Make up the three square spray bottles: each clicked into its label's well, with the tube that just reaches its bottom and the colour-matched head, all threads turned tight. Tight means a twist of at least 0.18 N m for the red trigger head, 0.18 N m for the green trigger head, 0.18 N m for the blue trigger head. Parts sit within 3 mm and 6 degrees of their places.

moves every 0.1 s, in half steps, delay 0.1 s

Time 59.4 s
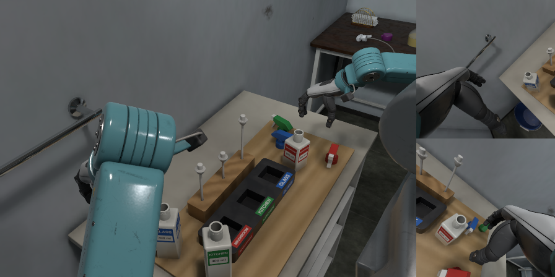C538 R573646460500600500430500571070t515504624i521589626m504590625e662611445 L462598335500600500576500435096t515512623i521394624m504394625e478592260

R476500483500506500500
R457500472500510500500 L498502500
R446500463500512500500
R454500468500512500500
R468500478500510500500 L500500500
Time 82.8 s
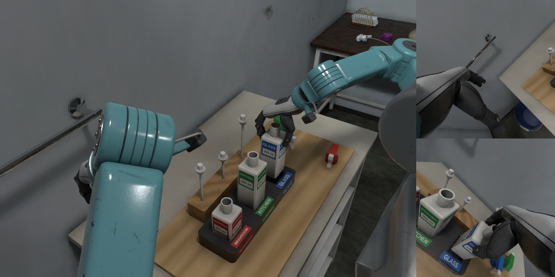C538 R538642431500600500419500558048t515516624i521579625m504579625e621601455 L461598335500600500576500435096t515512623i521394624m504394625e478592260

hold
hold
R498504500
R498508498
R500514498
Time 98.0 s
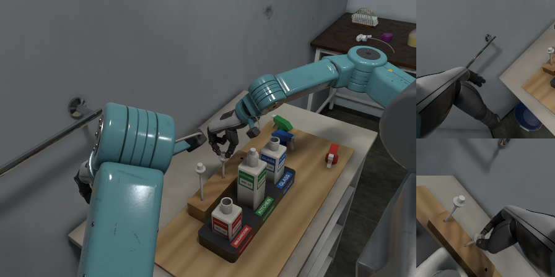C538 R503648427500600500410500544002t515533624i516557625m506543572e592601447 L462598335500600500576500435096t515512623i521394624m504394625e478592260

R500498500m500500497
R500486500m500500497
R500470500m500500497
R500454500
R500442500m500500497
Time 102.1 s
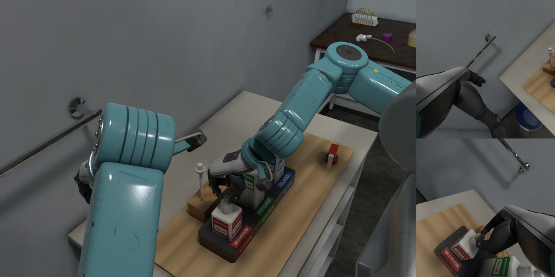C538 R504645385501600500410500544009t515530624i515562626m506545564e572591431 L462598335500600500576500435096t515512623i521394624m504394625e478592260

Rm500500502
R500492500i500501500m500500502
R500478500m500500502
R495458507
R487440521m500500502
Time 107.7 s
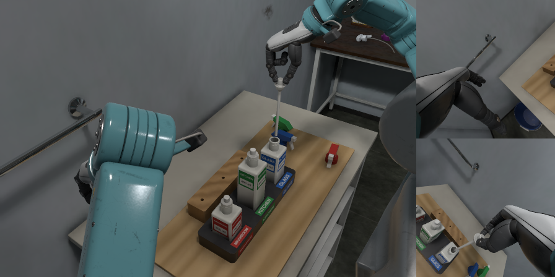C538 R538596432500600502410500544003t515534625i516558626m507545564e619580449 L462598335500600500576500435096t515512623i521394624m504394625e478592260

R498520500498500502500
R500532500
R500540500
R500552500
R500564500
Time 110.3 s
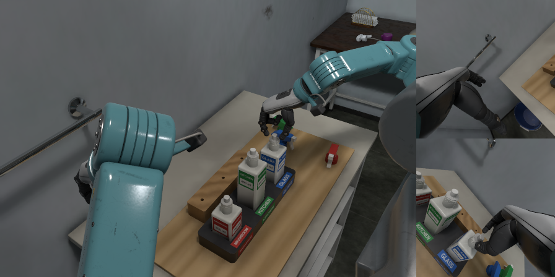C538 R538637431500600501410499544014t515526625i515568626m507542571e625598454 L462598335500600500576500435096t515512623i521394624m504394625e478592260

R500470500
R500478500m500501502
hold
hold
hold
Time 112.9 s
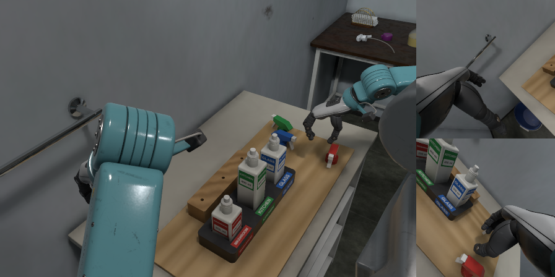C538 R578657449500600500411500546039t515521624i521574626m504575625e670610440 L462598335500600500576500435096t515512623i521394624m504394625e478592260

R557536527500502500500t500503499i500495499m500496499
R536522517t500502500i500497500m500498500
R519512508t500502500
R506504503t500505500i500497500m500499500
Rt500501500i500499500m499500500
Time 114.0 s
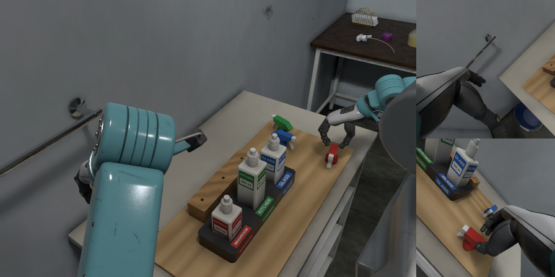C538 R589667454500600500412500547025t515527624i521566625m504568625e681611429 L462598335500600500576500435096t515512623i521394624m504394625e478592260

R500518500i500495500m500495500
Rt500499500i500499500m500495500
R500502500i500501500m500498500
Rt501510498i500493498m500498499
Rt502521494i499486496m500496498
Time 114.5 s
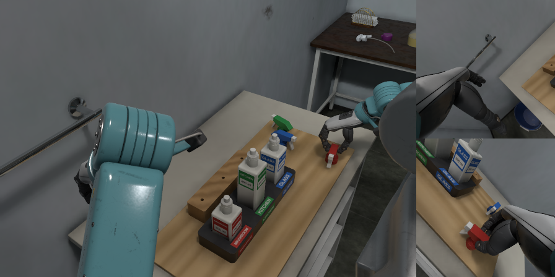C538 R589671454500600500412500547020t515527624i521563626m504562625e681611430 L462598335500600500576500435096t515512623i521394624m504394625e478592260

Rt503527490i499482493m500493496
R500498500
R500486500i499482493m501492497
R500466498t502525491
R497436494500496500500
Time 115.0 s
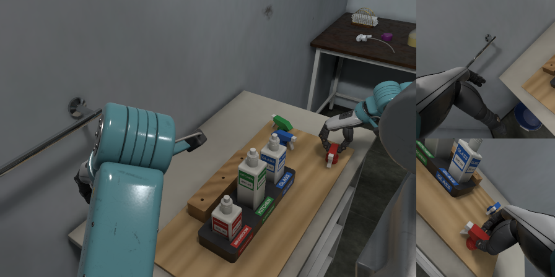C538 R589669454500600500412500547016t515530624i521561626m504562625e681611430 L462598335500600500576500435096t515512623i521394624m504394625e478592260

R490412485500492500500
R480402469500488500500
R471404456500484500500
R461414443500480500500
R452424434498478500500
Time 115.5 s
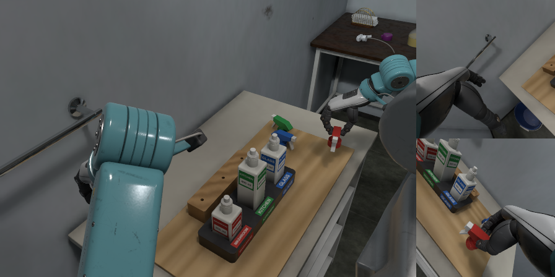C538 R585648448500600500408500539016t515530624i521561625m505562625e679610432 L462598335500600500576500435096t515512623i521394624m504394625e478592260

R445436427498478500500
R439448422500480500500
R433458419500480500500e406466557
R427462420498478500500e395460551
R423470422498478500500e386456542
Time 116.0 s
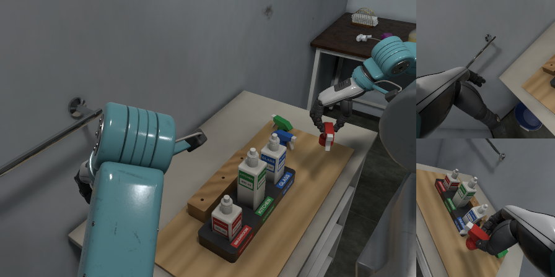C538 R570632429500600500402500521016t515530624i521561625m505562625e660604446 L462598335500600500576500435096t515512623i521394624m504394625e478591260

R419478423500480500500e379460533
R414480427500478502500e380462521
R412482429500478502500
R410484432500478502500
R407488436498480502500
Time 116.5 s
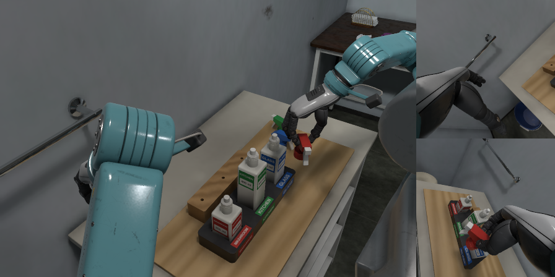C538 R548625408501600500400501501016t515530624i521561625m505562625e628593453 L462598335500600500576500435096t515512623i521394624m504394625e478592260

R405492440498480502500t504525491
R402496442500478502500e391488470
R400500447500478502500e400492465
R399504451500480502500e408498462 L500500500
R404518460500480502500
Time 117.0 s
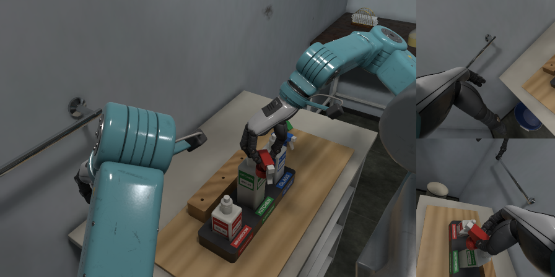C538 R522623392501600500402501481016t515530624i521561625m505562625e597589447 L462598335500600500576500435096t515512623i521394624m504394625e478592260

R413528467500482502500
R440534478500486502500
R471532490500492502500
R490520499500496502500
hold
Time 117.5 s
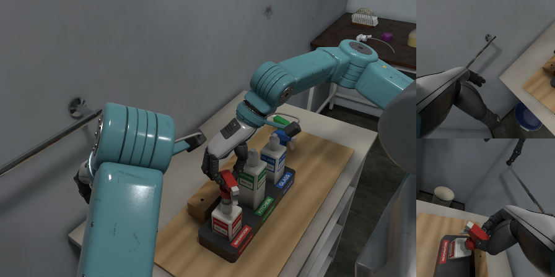C538 R504630384501600500405501468016t515530624i521561625m505562625e581594439 L461598335500600500576500435096t515512623i521394624m504394625e478592260

hold
hold
R502504502500500502500
R501510504500500504500
R502514502
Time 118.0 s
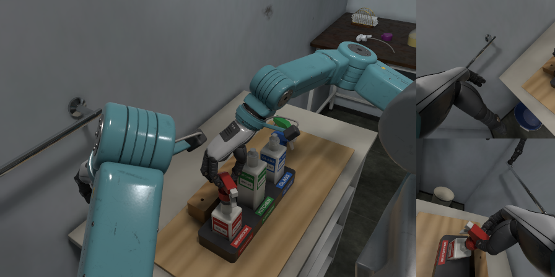C538 R504632384499600500406499467016t515530624i521561625m505562625e581595440 L462598335500600500576500435096t515512623i521394624m504394625e478592260

R500518500
R500520500
R500520500
R500518500
R500518500500506500500
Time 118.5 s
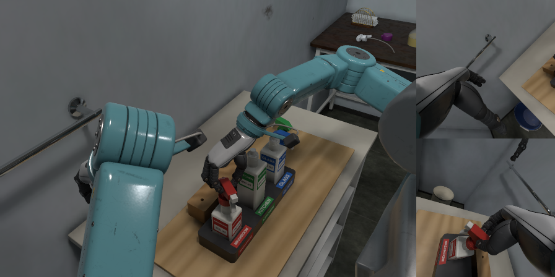C538 R504637385499600500405499467016t515530624i521561625m505562625e581598441 L462598335500600500576500435096t515512623i521394624m504394625e478592260

R500512500500542500500
R500504500500580500500
R502504502500602500500
R502504502500608500500
R502504502500610500500
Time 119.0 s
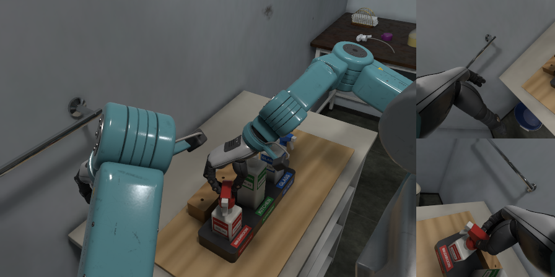C538 R504638385499600500403499525016t515530624i521561626m505562625e577593437 L462598335500600500576500435096t515512623i521394624m504394625e478592260

R502504500500610498500t503520493i499485494m500493497e437476422
R502504500500610498500t501508498i500494498m500497499e442468412
R502502500502604498500t500501500i499500500m500500501
R504502500502570498500t500501500i499500500m500499500e467494443
Ri500499500m500499500
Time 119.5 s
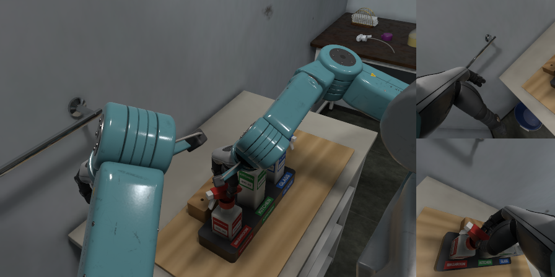C538 R504638385499600501464499593019t515529624i521562626m505563626e563587417 L462598335500600500576500435096t515512623i521394624m504394625e478591260

hold
R502502498500500500500m500499499
hold
Rt500503499m500498499
Rt500500499i500501499m500501499
Rt500495499i499507499m500506499
R500500500t499494500i499508499m500507500
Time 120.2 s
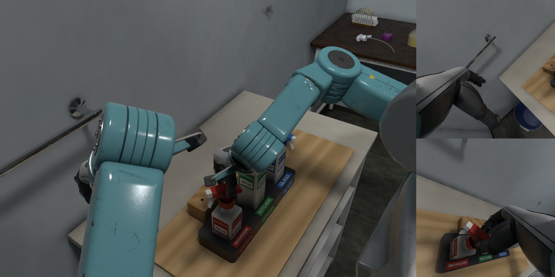C538 R504638385499600501470499595020t516528624i522563626m505564625e561587414 L462598335500600500576500435096t515512623i521394624m504394625e478592260

hold
R500496500t500499501i500502501m499501501
R500478500e507476495 Le500500502
R498458498498500500500i500499500e513456490
R495460473e500464470
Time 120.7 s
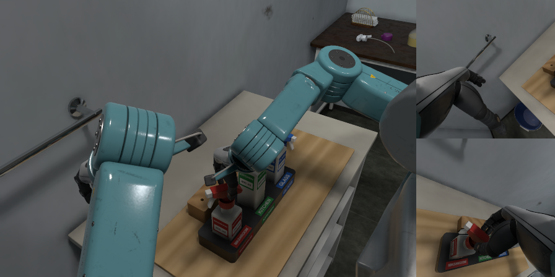C538 R504635385500600501470499595031t515524624i521570626m504569625e562582413 L461598335500600500576500435096t515512623i521394624m504394625e478592260

R489478444t500503500i500496500m500497500e484484452
R485498428t500508500i500491500m500492500
R485510430t500510500i500491500m500491500
R491526457t500507499i500496499m500497499
R494538485t500501500i500498500m500498500
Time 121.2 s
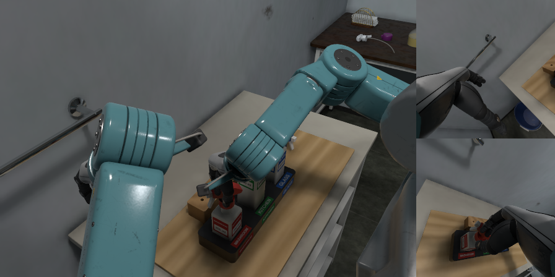C538 R501633370500600500470500595015t515532625i521561625m504561626e557582400 L461598335500600500576500435096t515512623i521394624m504394625e478591260

R480532514500494500500t500503500i500496500m500496500
R464514534500488500500t501508498i500494499m500496499
R467504558500480500500t500501500i500498500m500498500
R480502578500474500500t500502499i500498499m501500500
R505502591498470502500t500508497i500494498m500498499e543492592
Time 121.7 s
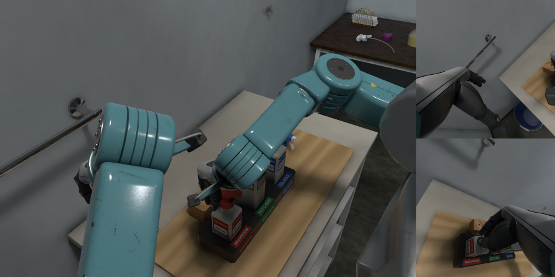C538 R495638376500600500462500593004t516538623i521557625m504557624e557585404 L461598335500600500576500435096t515512623i521394624m504394625e478591260

R529500592498470502500t501517494i499489496m500495498e560490600
R552500571500470500500t501513495i499492497e567490593
R566500540500470500500t501506498i500496499m500499500
R571500499500470500500t500492503i501504501m500504502
R571500462500470500500t500491503i501505502
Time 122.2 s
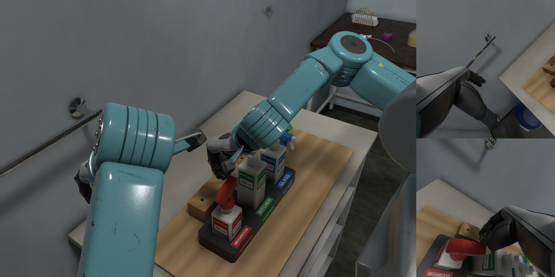C538 R506638395499600500436500577000t515544621i521554624m504553623e575583430 L461598335500600500576500435096t515512623i521394624m504394625e478592260

R561502429500470498500i500504501
R543502411500472498500t500495502i500501501e487484478
R511502413500472498500
R477500425500470498500t500500501
R446500449498470500500i500499499
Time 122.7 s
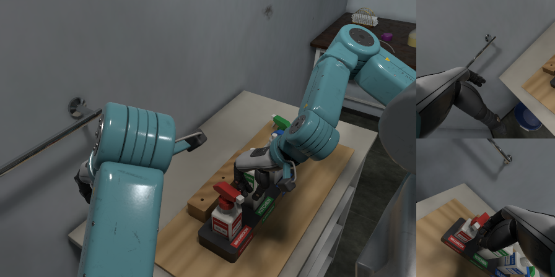C538 R516638376500600500418499557007t515535625i521557626m504557625e571581425 L462598335500600500576500435096t515512623i521394624m504394625e478592260

R428502477498470500500t500501499
R424502513500470500500
R428502543500470500500e507520521
R442502573500470502500m500502501
R461500590500470502500
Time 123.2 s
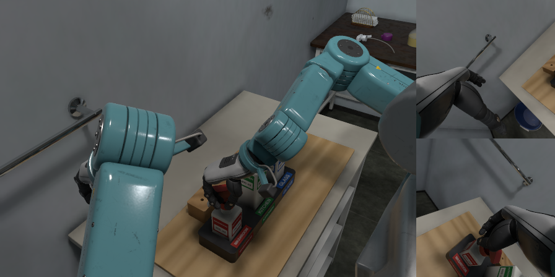C538 R500639375501600500406501534005t515536624i521557625m504556625e569585424 L462598335500600500576500435096t515512623i521394624m504394625e478592260

R491500590500470502500
R523502575500470502500
R559502548500470500500
R582502520500472500500e574504552
R592502489500472500500t499498501e568500541
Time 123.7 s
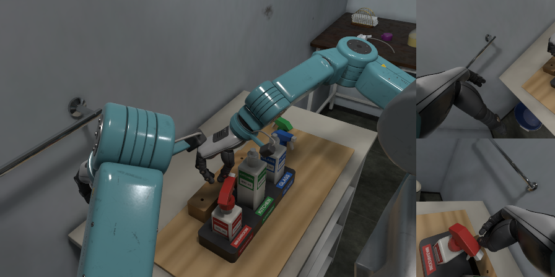C538 R501639394500600500400500507005t516537624i521557625m504558626e582592440 L461598335500600500576500435096t515512623i521394624m504394625e478592260

R591500463498470498500e553500529
R566502442498470498500e521498511
R529500429500470498500
R491502426500470498500t501501500i500500501
R462502435500470500500
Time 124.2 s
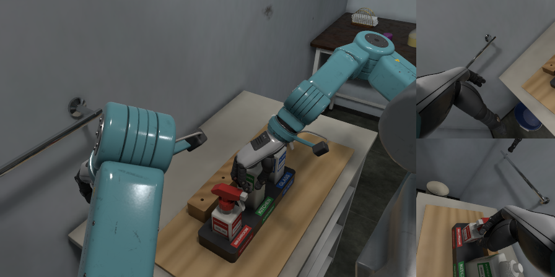C538 R519639384499600500402499480007t515535625i521557625m504558626e591591445 L462598335500600500576500435096t515512623i521394624m504394625e478592260

R434502460498470500500
R417500486500470500500
R414500511500472500500
R422502527500476500500
R441502533500480502500
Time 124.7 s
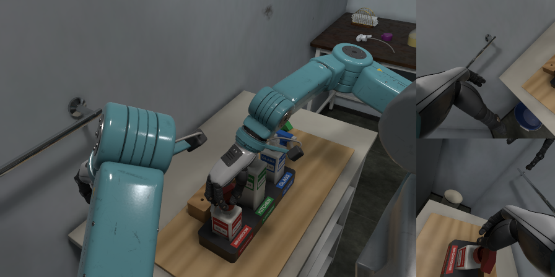C538 R500639377501600500412501452006t515536625i521557626m504557625e575597435 L461598335500600500576500435096t515512623i521394624m504394625e478592260

R462502530500484502500
R481500520t498500500
R493500509
hold
Rt498499500
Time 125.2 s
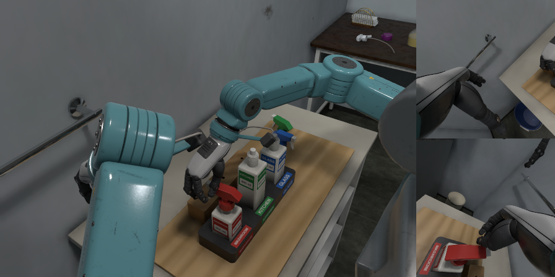C538 R493639382500600500417500444005t516537624i521557626m504558626e573600434 L462598335500600500576500435096t515512623i521394624m504394625e478592260

R500498500
R500484500e502484498
R502468500500496500500t499497500i500501500m500501500
R516470504500480500500t500492500i500507500m500506500
R529484508500462500500t501488500i500513500m500512500
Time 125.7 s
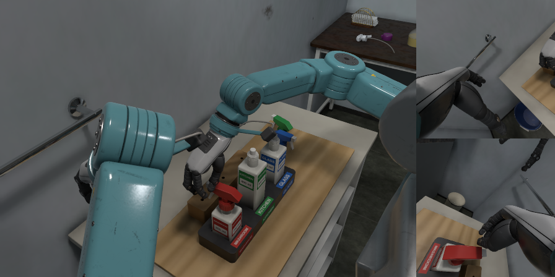C538 R494635382500600500419500442008t514535624i521558626m504559626e573598434 L462598335500600500576500435096t515512623i521394624m504394625e478592260

R535494510500452500500t501489500
R535498508500452500500
R532500506500456500500
R528502505500462500500t500499500
R518514504500478500500
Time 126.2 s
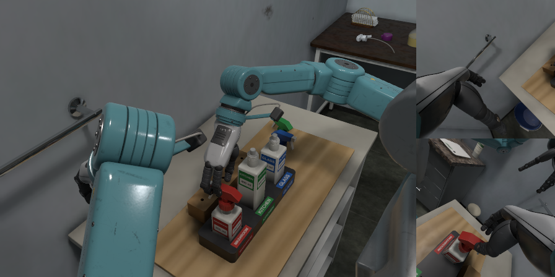C538 R502634384499600500448499414032t515523624i521570626m504570626e575603436 L462598335500600500576500435096t515512623i521394624m504394625e478592260

R506526503500492498500t500504500i500495500m500497500e502510502
R500530500t500506500i500493500m500494500
R498524500i500493500
R500514500t500505500i500492499m500494500
R500504500500504500500t500499500i500492500m500494500
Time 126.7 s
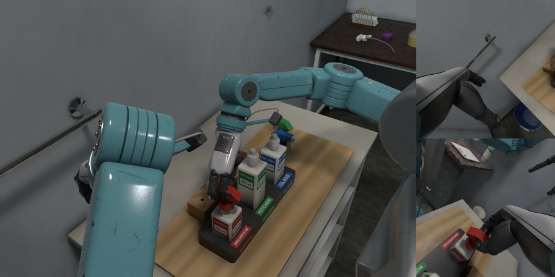C538 R504640384500600500454500411021t515528625i521563626m504564626e575606437 L462598335500600500576500435096t515512623i521394624m504394625e478592260

R500502500502528500500t500499500i500498500m500494500
R500502502502556500500t501506499i499495498m500498499
R500502504500570500500t502521494i499489495m500495497
R500502502498574502500t504531488i499481492m500491495e528458516
R500500502500574502500t504534485i499478490m501488494
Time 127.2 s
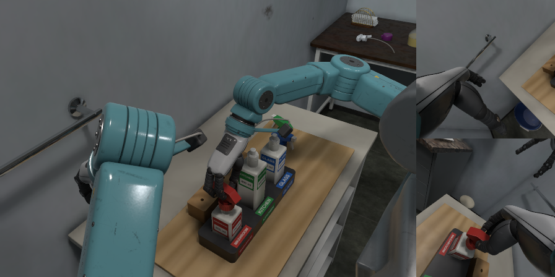C538 R504640384500600500423500436017t515529624i521560626m504562626e579603440 L462598335500600500576500435096t515512623i521394624m504394625e478592260

R502500502500572500500t504533486i498478490
R500500500498562500500
R500500500498548500500
R500498502500542500500i502477490m500489495
R500498504500540500500
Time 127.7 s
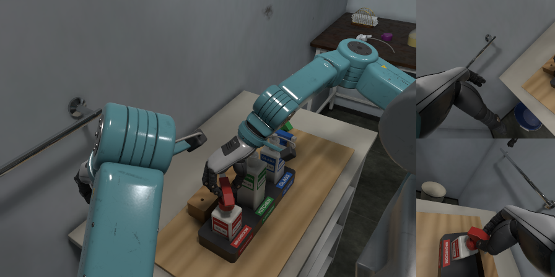C538 R504640384500600500401500486016t514530624i517560625m505561625e581593439 L462598335500600500576500435096t515512623i521394624m504394625e478592260

R500500500500540500500
R502500498500540500500i490482492m500487495
R504500499500540500500t507534486e486476480
R502500502500540500500t510534486m499486494
R501500504500540500500
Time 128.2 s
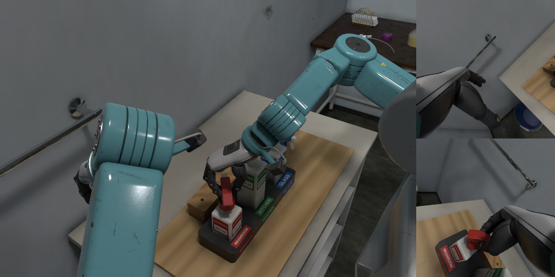C538 R503640384499600500403499523016t510530624i520558625m505563626e577588435 L461598335500600500576500435096t515512623i521394624m504394625e478592260

R503500504500538500500
R503500504500532498500t513534486i500480491
R502500502500486500500
R502500502500476500500t516534486m501484493
hold
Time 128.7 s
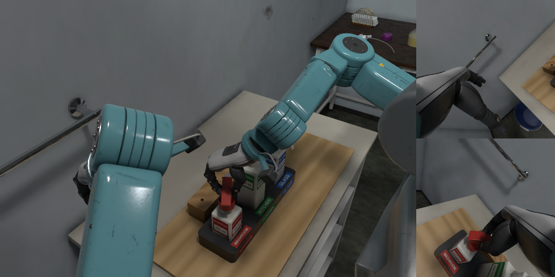C538 R503640384498600499406499534016t508529624i516558625m503563625e574587432 L461598335500600500576500435096t515512623i521394624m504394625e478592260

Rt516534485m502487494
hold
R500500500500500500500
hold
hold
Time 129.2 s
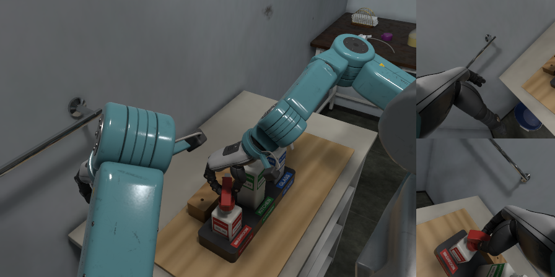C538 R503640384499600499405499533016t510529624i517558625m504562625e575588432 L462598335500600500576500435096t515512623i521394624m504394625e478592260

hold
Rt510522493i502487495m500492497
R502498500t502504499i501498499m500499499
R502498502t500499500i499501500m500501500
R502498502500502500500t500499500i499501500m500501500
Rt500498500i499501500m500501500
Rt501498500i499502500m500502500
Rt502494500i500509500m500507500
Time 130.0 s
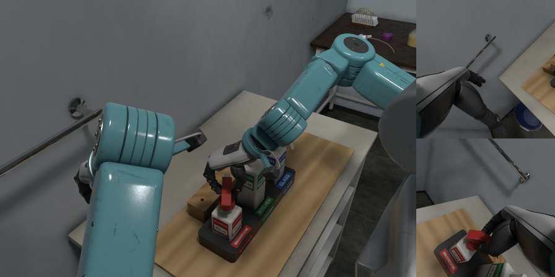C538 R503640384499600499406499533023t509526624i517562625m504565626e575587433 L461598335500600500576500435096t515512623i521394624m504394625e478592260

Rt504495500i502511499m500507499
Rt504498501i502508500m500504500
Rt503500500i503503500
Rt502501500m500499500
Ri502499500
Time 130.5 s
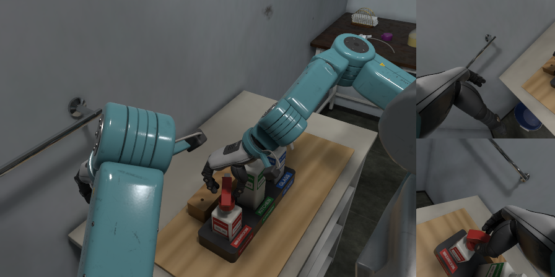C538 R503640384499600499406499533034t514522624i519572625m504572626e575587433 L462598335500600500576500435096t515512623i521394624m504394625e478592260

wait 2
R500494500
R500482500
R502462502
R505436509500498500500
R513424524500492500500
